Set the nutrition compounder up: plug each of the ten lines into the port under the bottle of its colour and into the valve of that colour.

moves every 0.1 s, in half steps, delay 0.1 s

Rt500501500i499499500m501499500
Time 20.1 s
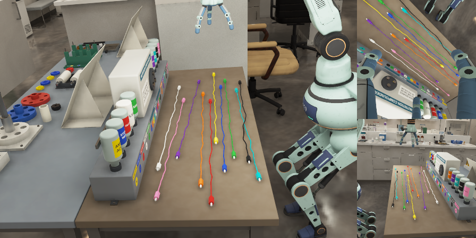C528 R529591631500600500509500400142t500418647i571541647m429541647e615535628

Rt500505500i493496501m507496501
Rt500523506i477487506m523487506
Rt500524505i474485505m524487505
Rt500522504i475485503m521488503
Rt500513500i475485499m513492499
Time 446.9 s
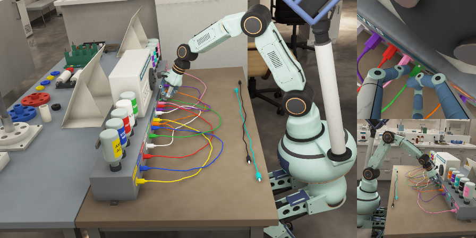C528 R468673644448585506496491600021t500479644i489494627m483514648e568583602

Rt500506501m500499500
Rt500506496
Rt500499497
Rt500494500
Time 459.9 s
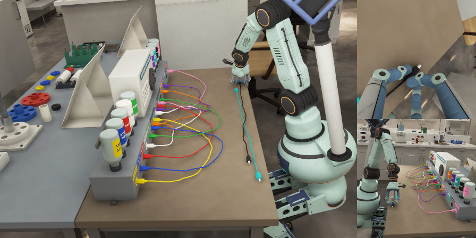C528 R568683700507582557590471531017t500481646i490494627m483510647e584576601

hold
Rt500509500
Rt500509499m510492496
Rt500513496m514488493
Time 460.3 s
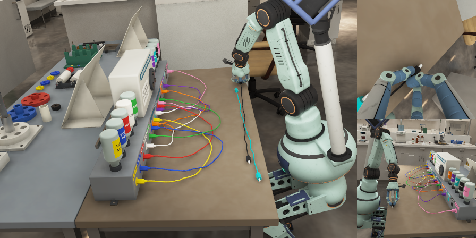C528 R568683700507582557590471531009t500488648i490494627m490508648e584576601

Rt500516494
Rt500517492
Rt500516490
Rt500514489
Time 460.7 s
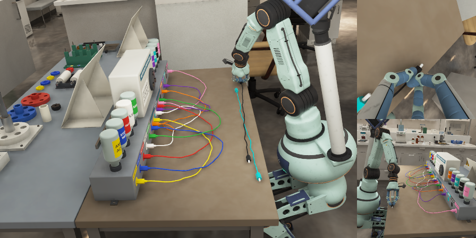C528 R568683700507582557590471531006t500493648i490494627m492511649e584576601

hold
hold
hold
R500486500503500502500
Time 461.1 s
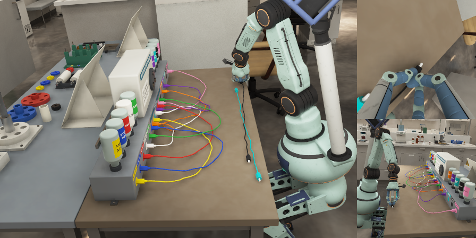C528 R568683700507582557590471531005t500493645i489494627m493512649e584576601

R499472502506500502500
R494460501506498502500
R482454504507494500500
R459458511502486497500
